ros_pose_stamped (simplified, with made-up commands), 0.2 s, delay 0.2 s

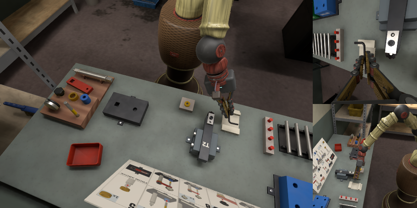R 558 380 76, 4 52 -85, 24 -83 -50, 5. Base. Camera 952 273 630, -45 -25 -86, -46 89 -1
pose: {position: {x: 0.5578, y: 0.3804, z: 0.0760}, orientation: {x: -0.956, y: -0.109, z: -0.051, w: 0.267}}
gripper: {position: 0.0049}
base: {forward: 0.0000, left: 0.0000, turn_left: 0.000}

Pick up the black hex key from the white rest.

pose: {position: {x: 0.5651, y: 0.3735, z: 0.1307}, orientation: {x: -0.862, y: -0.377, z: -0.213, w: 0.264}}
gripper: {position: 0.0000}
